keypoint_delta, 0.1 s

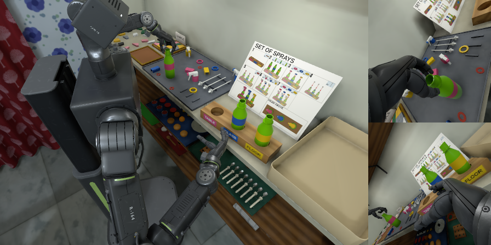R 79 632 561, -35 0 94, 94 0 35, 81, tips 13 -10 103, 18 89 104, 3 90 105, -11 90 102, -24 88 86. L -114 574 1138, 0 100 0, -100 0 -3, 37, tips 12 -13 105, 20 -62 105, 5 -62 105, -8 -34 55, -18 -33 50. Base. Camera 1569, -3 71 70, 100 4 0

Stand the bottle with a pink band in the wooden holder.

R500500500t500500500i500500500 L500500500509500500491500500t500496500i500506500m500505500r500500500l499500499 B500500500
